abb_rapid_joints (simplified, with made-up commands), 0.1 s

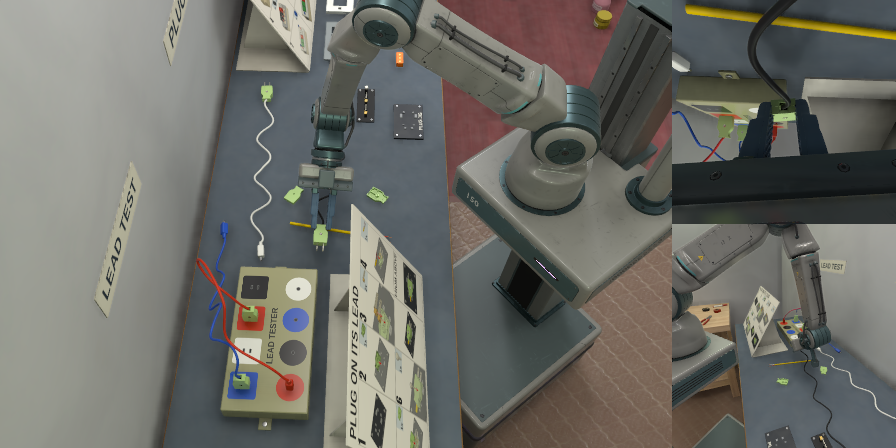R joints 47 53 -11 115 74 61 3, 421 -243 72, 53 55 -65, -78 61 -12, 20. Torso joints 598. Base. Camera 844 381 1238, -32 -44 -84, -80 60 -1
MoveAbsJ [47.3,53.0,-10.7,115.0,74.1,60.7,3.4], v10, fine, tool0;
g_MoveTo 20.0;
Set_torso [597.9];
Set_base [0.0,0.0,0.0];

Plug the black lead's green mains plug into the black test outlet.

MoveAbsJ [47.4,52.1,-10.2,113.5,72.2,60.6,-3.0], v80, fine, tool0;
g_MoveTo 1.1;
Set_base [-0.1,0.0,0.0];
